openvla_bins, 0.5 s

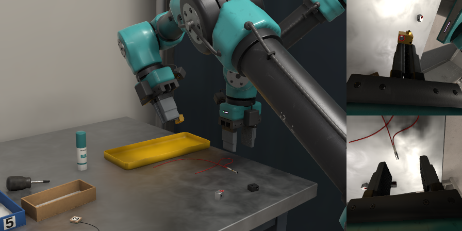R 162 69 1143, -1 96 27, 81 -15 57, 51. L -9 1 1066, 41 91 -10, 53 -32 -78, 5. Camera 437, 2 -96 -27

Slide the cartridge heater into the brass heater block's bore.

123 143 129 128 126 127 137 128 128 128 128 128 128 1
